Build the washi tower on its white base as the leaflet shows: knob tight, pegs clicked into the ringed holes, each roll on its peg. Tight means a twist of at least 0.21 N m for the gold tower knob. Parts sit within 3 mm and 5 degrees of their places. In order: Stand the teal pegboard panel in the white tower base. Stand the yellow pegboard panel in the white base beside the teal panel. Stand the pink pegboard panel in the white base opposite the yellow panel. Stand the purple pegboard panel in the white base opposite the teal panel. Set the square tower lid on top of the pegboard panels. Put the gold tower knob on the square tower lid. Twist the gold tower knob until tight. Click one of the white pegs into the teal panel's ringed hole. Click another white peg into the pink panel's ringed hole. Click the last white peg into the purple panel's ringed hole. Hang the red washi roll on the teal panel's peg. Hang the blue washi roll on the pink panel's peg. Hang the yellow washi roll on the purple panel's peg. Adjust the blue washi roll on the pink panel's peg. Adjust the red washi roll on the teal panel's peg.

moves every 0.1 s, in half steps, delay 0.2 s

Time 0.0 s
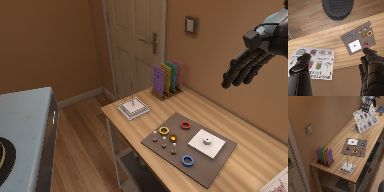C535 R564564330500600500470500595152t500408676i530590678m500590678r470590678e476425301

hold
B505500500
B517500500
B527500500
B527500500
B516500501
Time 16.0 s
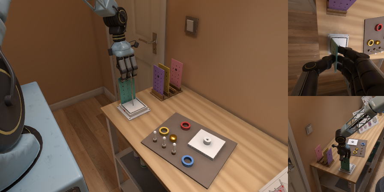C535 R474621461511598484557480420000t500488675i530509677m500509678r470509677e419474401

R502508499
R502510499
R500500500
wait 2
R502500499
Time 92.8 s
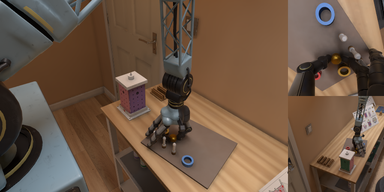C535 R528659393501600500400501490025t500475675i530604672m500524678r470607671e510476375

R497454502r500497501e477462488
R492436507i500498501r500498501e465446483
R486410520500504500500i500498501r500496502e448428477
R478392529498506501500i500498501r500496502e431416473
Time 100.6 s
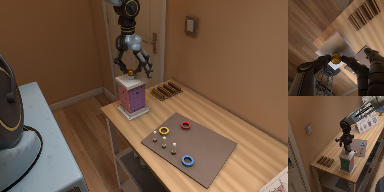C535 R481608451500600500597500476027t500475676i530594676m500524677r470594677e411466393

R498504497497590499500t500505498i500501500m500493498r500501499
R500504496497588499500i500503499m500493498r500503498e464536514
R500504496500588500500i500505498r500505498
R498506497500588500500t500507498m500491498r500504498e469536511
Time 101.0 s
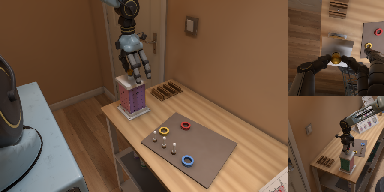C535 R481607451500600500559500420027t500474676i530594676m500525678r470594677e403473396

R498506497498588501500i500501500r500501500
R499504498498580501500t500503499i500499501m500496499r500498501e474536511
R498504497498566501500t500499500i500498501m500501500
R498504497500542500500
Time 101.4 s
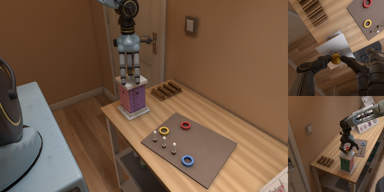C535 R481608451500600500498500400027t500474676i530599674m500524678r470599674e396480398

Rt500499500m500501500
Rt500499500m500501500
Rt500498500m500502500
Rt500496500m500504500
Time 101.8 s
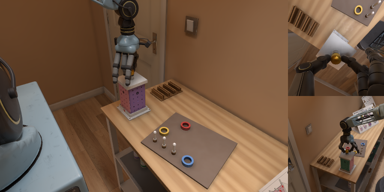C535 R481608451500600500465500406030t500472676i530596676m500526678r470597675e393484399

Rt500496500m500503500
Ri500502499r500501499
Ri500515492m500501500r500514492
Ri500519489m500501500r500517490
R503500501500498500500i500518488r500516490
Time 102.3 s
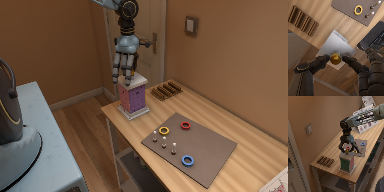C535 R481608450500600500466500406038t500468676i530597675m500529678r470597675e393484399

R503500501500476500500i500514490m500501500r500515489
R503500501500448500500i500511492r500512491e515486498
R503498501500428500500r500509493
R501500502500416500500i500503497e526472492
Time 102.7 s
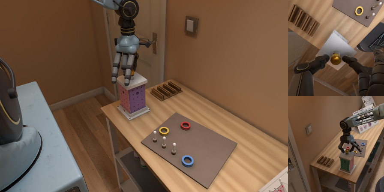C535 R481608451500600500472500404039t500468676i530617664m500530678r470615665e394483399

R498498501500412500500i500502498
R500498500500412500500r500501499e527468491
R500498500500410500500i500504496
R500500500500408500500e532468491
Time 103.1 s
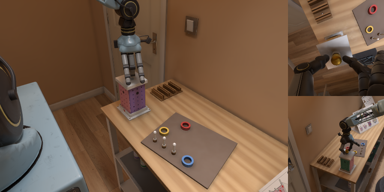C535 R481608451500600500531500405040t500468676i530622660m500530678r470624658e399477397

R500500500501408502500
R498498501501408502500i500504496e537468488
R500498500502408499500
R498498501502408499500
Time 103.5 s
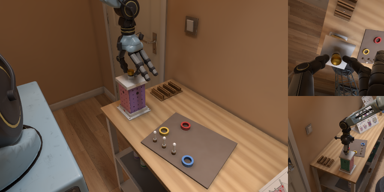C535 R481608451500600499584500445040t500468676i530622660m500530678r470624657e407470395

R499498498500408500500e539472487
R500498500500406500500
R497500499500404500500
R499498498500402500500e543474487
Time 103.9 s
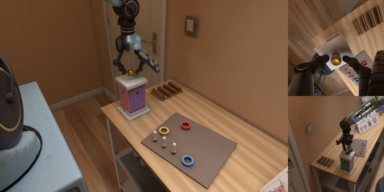C535 R481608451500600500599500511040t500468676i530622660m500530678r470624657e415464392

R501498497500402500500
R499500498500402500500
R500500500500404500500e547478485
R501498497500404500500
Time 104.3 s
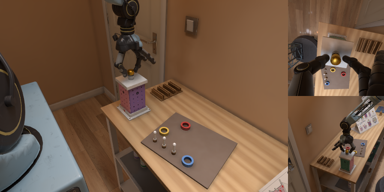C535 R481608451500600500567500575040t500468676i530622660m500530678r470624657e424458390

R499498498501404502500e545482486
R501498497500402500500
R502500499500402500500
R502500499500404500500
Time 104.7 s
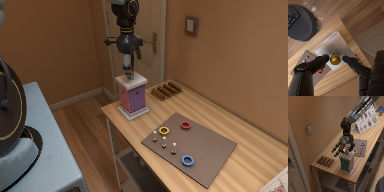C535 R480608451500600500500500600040t500468676i530622660m500530678r470624657e434454386

R502500496500404500500e545488486
R501500497500402500500
R500498500500402500500
R502498499500404500500
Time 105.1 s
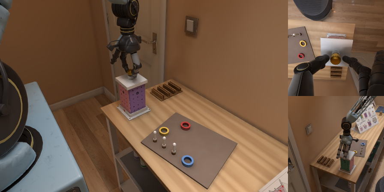C535 R481608451500600500434500575040t500468676i530622660m500530678r470624657e445451384

R503498498500404500500e545496486
R502500499500404500500
R500500500501408502500t500503500i500503497m500498500
R503500501501424502500t500505500m500495500e536498491
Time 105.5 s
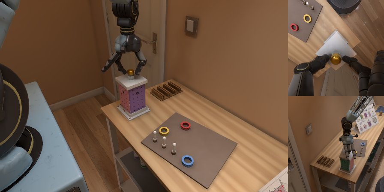C535 R481608450501600500401501511040t500468676i530622660m500530678r470624657e455450380

R504500500500444500500
R498500501500472500500t500505500m500495500
R499500498500492500500t500502499i500503497m500496499
Rt500506498i500501499m500490497r500495504
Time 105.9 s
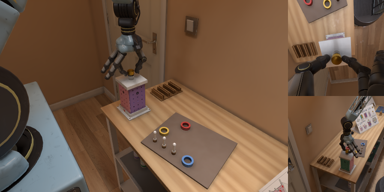C535 R481608450500600500410500456033t500471676i530621660m500527678r470624657e462449379

Rt500510497i500497503m500485495r500493506
R500500500500510500500t500510497i500493505m500484495r500493506
R500498500500534500500i500492506r500492506
R500498500500560500500i500492505r500492506
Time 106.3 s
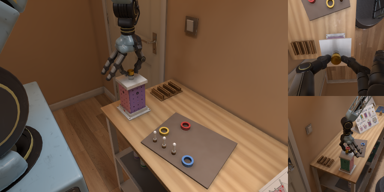C535 R481608450500600500412500452027t500474675i530619662m500524678r470621660e463449378

R498500501500580500500t500508498i500492505m500487496r500492506
R498500501500592500500i500492505m500488496r500492505
R498500501500596500500t500507498i500492505r500492505e451504515
R498500501500596500500i500492505m500489497r500492505
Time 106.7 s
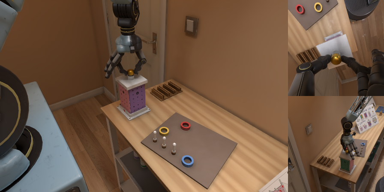C535 R481608450500600500401500490026t500474675i530609669m500524678r470612667e458449380

R498500501500596500500t500506498m500490497r500492505
R498500501500598500500i500496502r500493504e451508515
R499500503500598500500m500491497r500496502
R499500503500596500500e449512516
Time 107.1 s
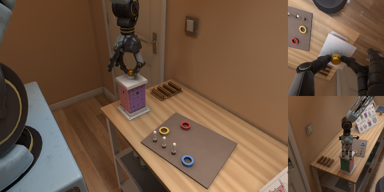C535 R481608450500600500418500558026t500474675i530601674m500524678r470603673e448450382

R499500503500596500500i500499500r500498500
R499500503500596500500
R499500503500596500500i500498501m500491497r500497501e452516514
R499500503500596500500t500508498i500497501m500490497r500497501
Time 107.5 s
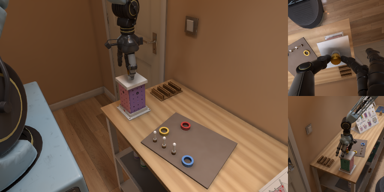C535 R481608451500600500477500597027t500473675i530598675m500523678r470598675e438453386

R498502501500596500500e451522515
R501502502500596500500
R500500500500598500500e451524515
R499502503500598500500
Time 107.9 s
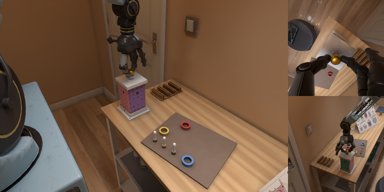C535 R481608451500600500547500588026t500473675i530595676m500523677r470595676e428457389

R500502500500596500500t500507498m500491497e452528516
R500502500500596500500
R500502500500594500500m500492497
R500502500500592500500e457532513
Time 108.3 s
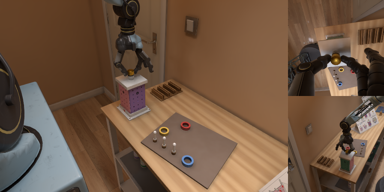C535 R481608451500600500594500535026t500474675i530595676m500523678r470594676e418462392

R500502500500592500500
R500502500500592500500m500490497
R502502499498592501500m500488497e461536513
R501502497498592501500t500507498m500487496
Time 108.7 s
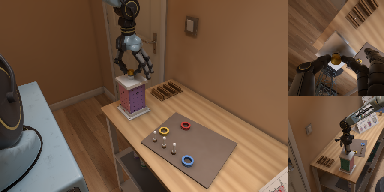C535 R481608451500600500594500467027t500475675i530595676m500525678r470594676e409468394

R501502497498590501500
R501502497500590500500t500506498m500488496e467534510
R501502497500588500500m500489497
R499502498497588499500
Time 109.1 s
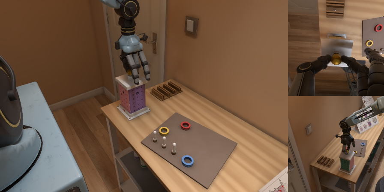C535 R481608451500600500552500415026t500475675i530595676m500524678r470594676e402475397

R499502498498580501500t500503499m500494498e473532509
R499502498500568500500t500500501m500499500
R498502497500546500500t500499500m500501500
R499502498500522500500t500499500
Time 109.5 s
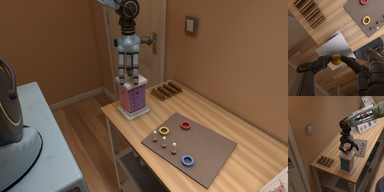C535 R482608451500600500491500400026t500475675i530595676m500524678r470594676e395482398

Rm500501500
Rt500499500
Rt500496500m500504500
Rt500495500
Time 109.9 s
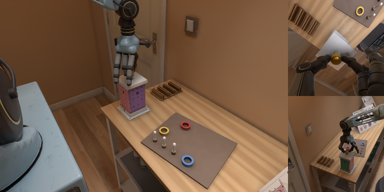C535 R481608451500600500470500405030t500473676i530595676m500526678r470594676e393484399

Ri500502499r500502499
Ri500515492r500515493
Ri500520489r500520489
R502500499500488500500i500520488
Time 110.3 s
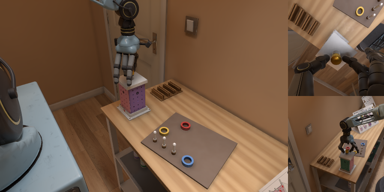C535 R481608451500600500470500405038t500469676i530595676m500530678r470595676e393484399

R500500500500462500500i500516489r500515489e511490498
R500500500500438500500i500511491r500512490
R502498499500422500500i500508494r500510492e522474494
R500498500500414500500
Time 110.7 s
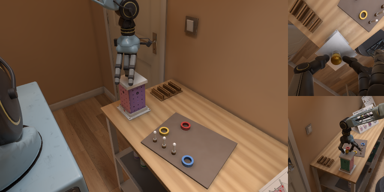C535 R481609451500600500488500401039t500468676i530619662m500530678r470616664e394483399

R500498500500412500500i500504496r500503498
R501500502500412500500i500502498e532468491
R500498500500410500500
R498498501500408500500e531470489
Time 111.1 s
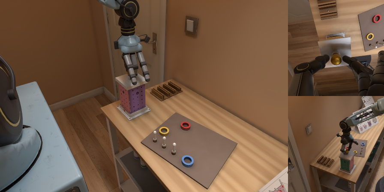C535 R481608451500600500549500413039t500468676i530624657m500530678r470625657e400476397

R498498501502408499500
R500500500501410502500e535470489
R500500500500410500500
R500498500500408500500
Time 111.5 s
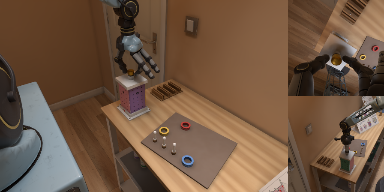C535 R481608451500600500593500464039t500468676i530625657m500530678r470625657e407470395

R497498499500406500500e540470486
R501498497500406500500
R499500498500404500500e543472487
R499498498500404500500
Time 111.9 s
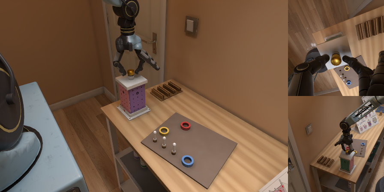C535 R481609451500600500595500532039t500468676i530625657m500530678r470625657e416463392

R500498500501404502500e545476486
R501498497501404502500
R501500497500404500500
R501500497500404500500
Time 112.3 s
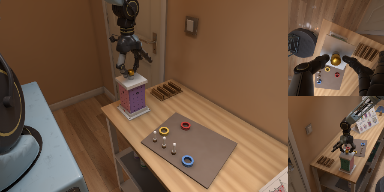C535 R481609451500600500551500586039t500468676i530625657m500530678r470625657e425458390

R500498500500404500500e543484487
R502498499500404500500
R501500497500404500500
R501498497500404500500e547486485
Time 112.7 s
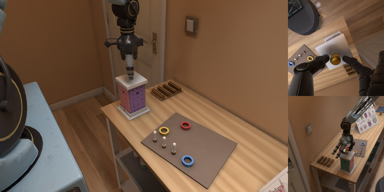C535 R480608451500600499481501598039t500468676i530625657m500530678r470625657e436454386

R501498497500404500500
R502500499500404500500e545490486
R502500499501404502500
R502500499501404502500e545494486
